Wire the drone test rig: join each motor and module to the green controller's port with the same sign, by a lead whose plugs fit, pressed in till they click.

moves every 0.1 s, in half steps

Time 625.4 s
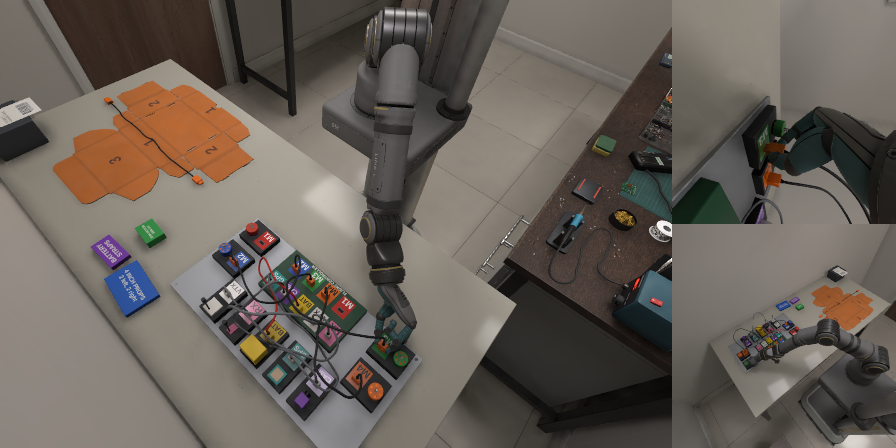C555 R530664297461569440577489437004t514528603i513551605m506538553e529573391

R492514506489504490500
R491514504
R494514502501500497500
R498512501506500504500
R499512498511500510500
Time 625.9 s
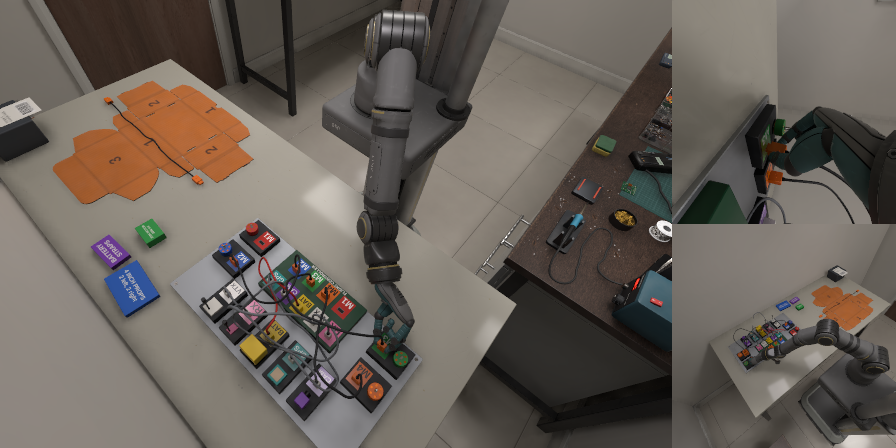C555 R530664297462568438576485436003t514529603i513552605m506538553e528574391

R503512497515500515500
hold
R499512498
R496512502501500497500t506523490i505473487
R493512503494500492500
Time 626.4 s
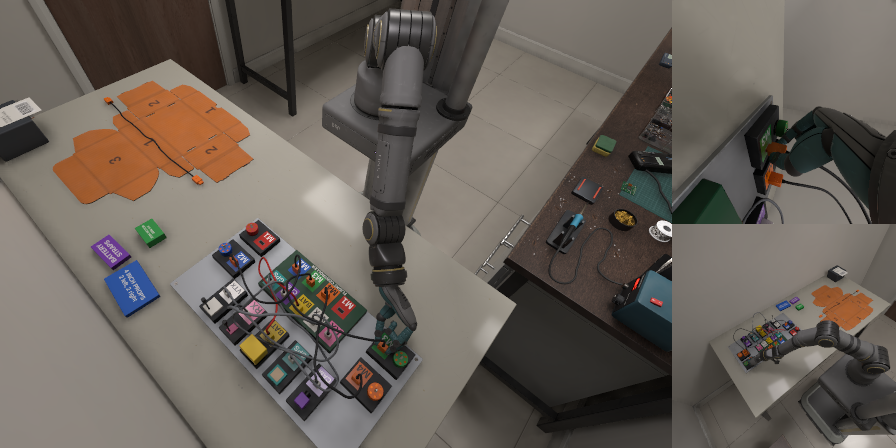C555 R530665296458569441576491436003t513529603i513552605m506538553e531574391

R492514506490500487500
R492514506490502487500
R493512505495500493500
R494510502503500501500
R498510501507500506500
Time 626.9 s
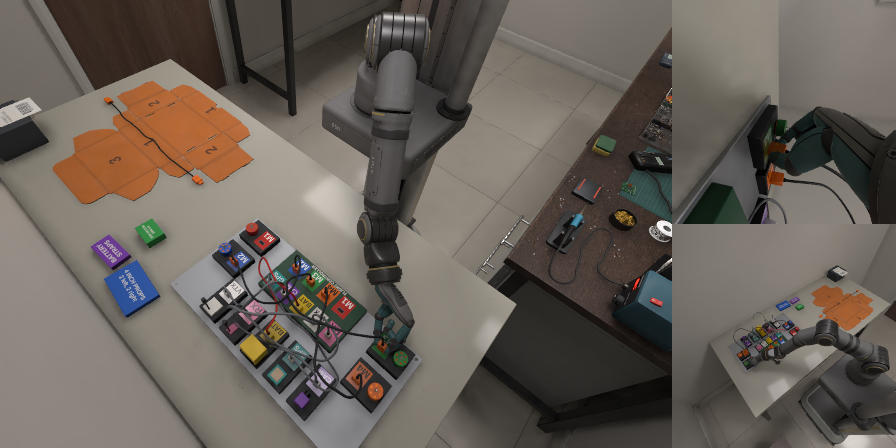C555 R530665297462568438576484437003t514529603i513552605m506538553e528575391

R497510499509502507500
R497510499509502505500t507523490i505474487
R497508499506500504500
hold
hold
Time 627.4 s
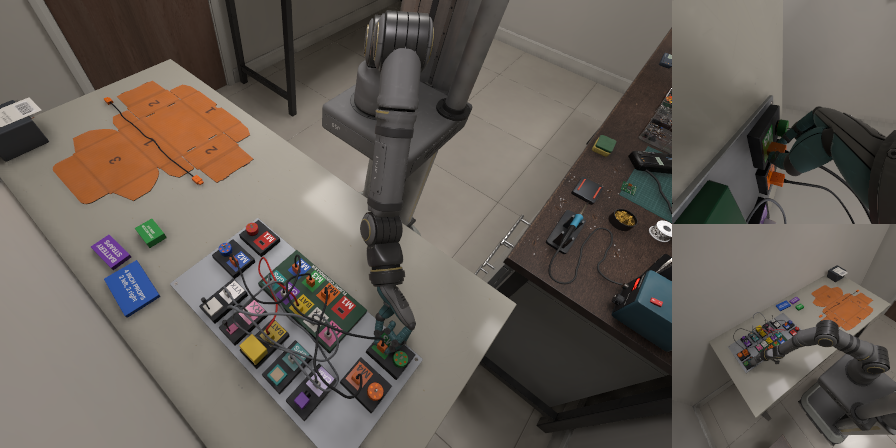C555 R530665297459569440576489436003t514529603i513552605m506538553e530574391

hold
R496512502503502503500t506525488i506473486
R498516501506502504500i506472486
R497518499508504508500
R499518498509504507500
hold
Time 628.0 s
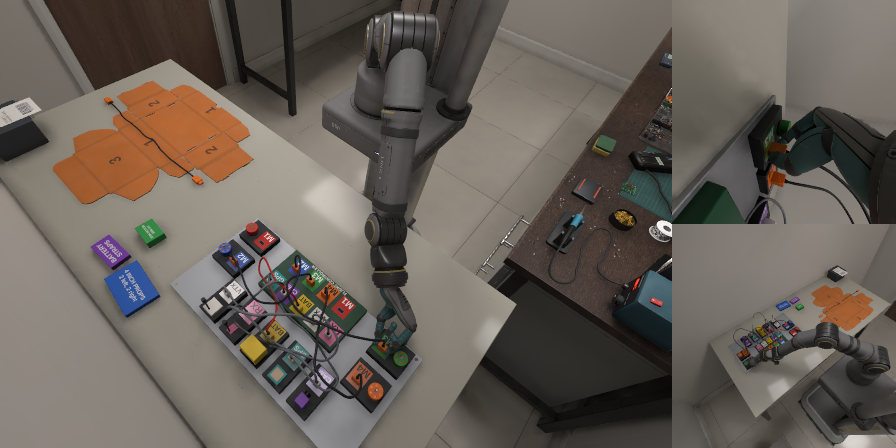C555 R530666296456569443575494434003t514529603i513551605m506538553e532574390

hold
R496518502
R496518502502500499500
Rt502526488i506472485
hold
hold
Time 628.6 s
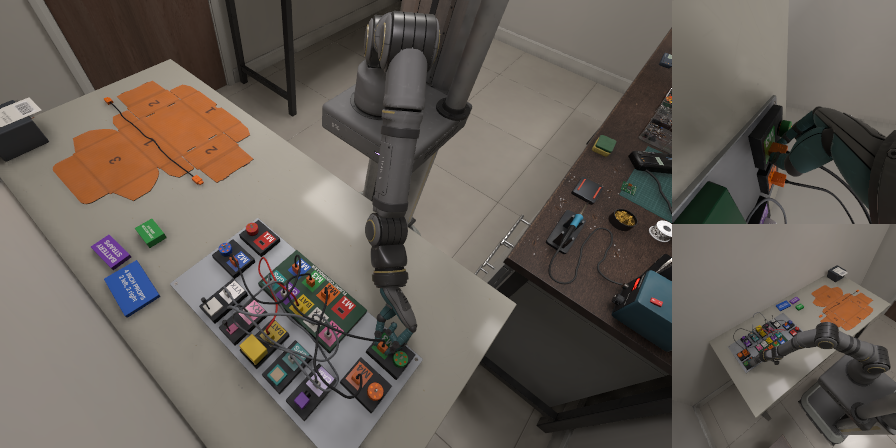C555 R530666296456569443575494435003t512529603i513552605m506538553e532574390

hold
R496508502
R498502501t503520492i504478490
R498500501t501507498i501492498
R498500501500500500500t500499500i500501500
Rt500499500
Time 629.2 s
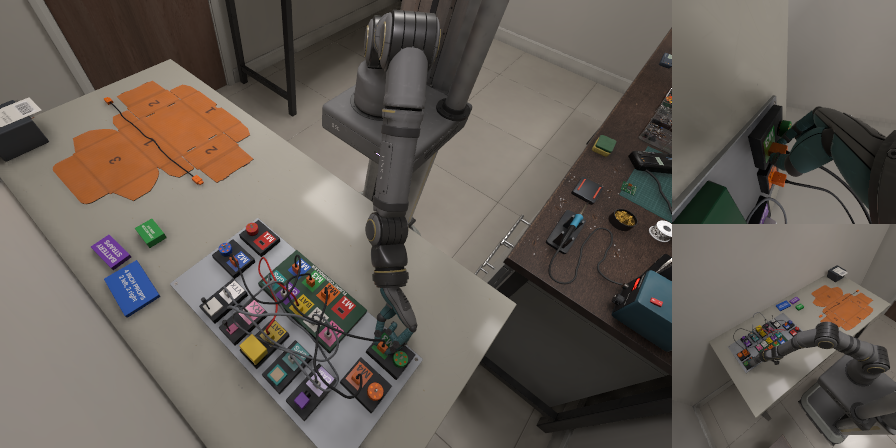C555 R530666297456570443575494434005t512528603i513553606m506538553e532574391

Rt500498500i500501500
Rt500498500i500502500
Rt500497500i500503500
Rt500498500i500504499
hold
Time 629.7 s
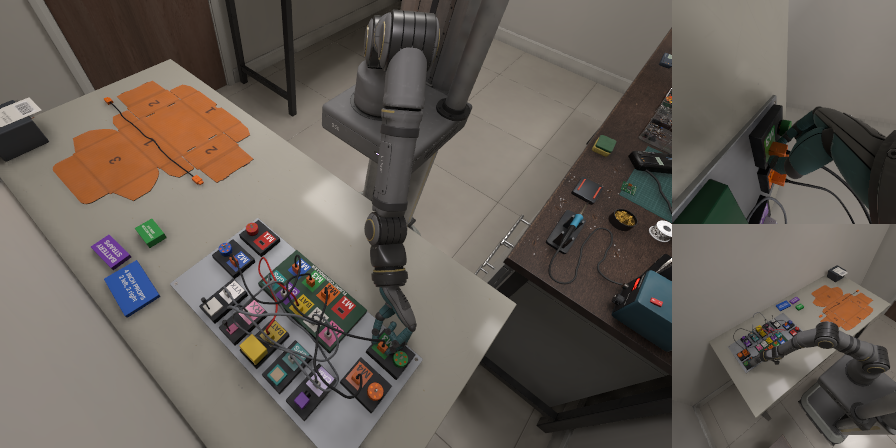C555 R530666297456569443575494434009t512525603i513554605m506538553e532574391

hold
R502500499i500504500
R504496500
R509490505
R514482513
R521474524502500499500i500504500
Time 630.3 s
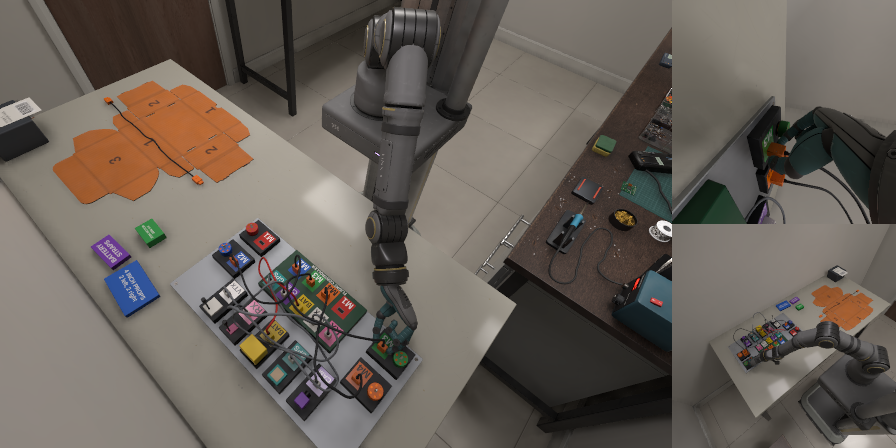C555 R531665298456569443575494435010t512525603i513557605m506538553e533572391

R527454547
R531438572504500494500t501499500i500499500m500499504
R517426595508506483500t501498501i500498500m500500505
R494428607513512470500m500500505
R464438609517520458500m500500505
